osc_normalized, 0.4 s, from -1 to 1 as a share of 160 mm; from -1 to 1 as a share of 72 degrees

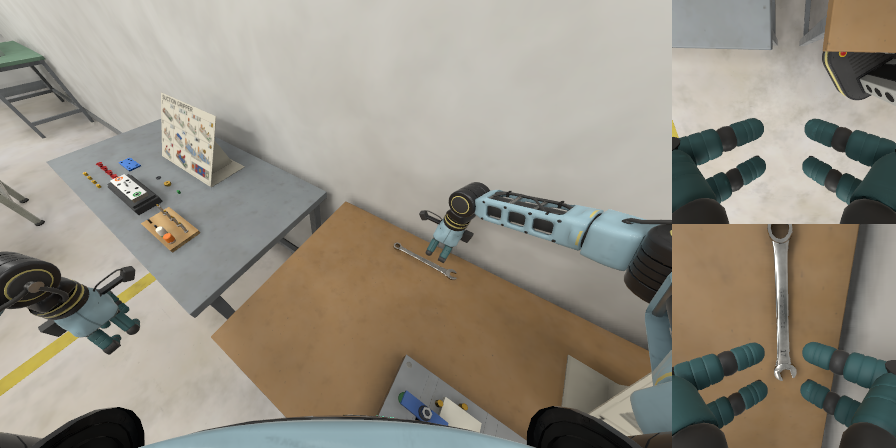R 517 -316 83, 2 -1 -100, 81 -59 2, 27, tips 19 -22 109, 19 21 109, -19 22 109, -19 -22 109. L 273 450 162, 0 1 -100, -58 -82 -1, 29, tips 19 23 109, 19 -23 109, -19 -23 109, -19 23 109. Base. Head 0 50. Camera 130 0 669, 64 0 -76, 0 -100 0

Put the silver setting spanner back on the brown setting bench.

[0.001, -0.002, 0.245, 0.000, 0.000, 0.000, 0.51, 0.000, 0.000, 0.000, 0.000, 0.000, 0.000, 0.000, 0.000, 0.000, 0.000, 0.000, 0.000, 0.000, 0.000, 0.000, 0.000, 0.000, 0.000, 0.47, 0.000, 0.000, 0.000, 0.000, 0.000, 0.000, 0.000, 0.000, 0.000, 0.000, 0.000, 0.000, 0.000, 0.000, 0.000, 0.000, 0.000]
